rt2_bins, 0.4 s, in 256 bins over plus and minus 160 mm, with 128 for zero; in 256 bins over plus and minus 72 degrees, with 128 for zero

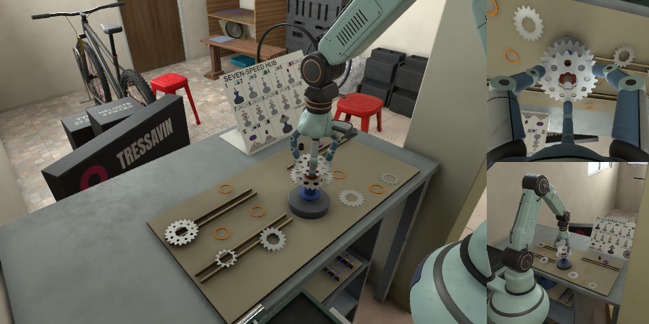R 432 4 992, 1 0 -100, 36 93 0, 82, tips 0 -48 147, 44 25 147, -42 24 147. Base. Camera -4 570 1490, 65 -50 -58, -63 -77 -4

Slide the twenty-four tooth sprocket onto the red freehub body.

0 128 128 122 128 128 128 134 128 128 128 128 128 128 128 128 128 128 128 128
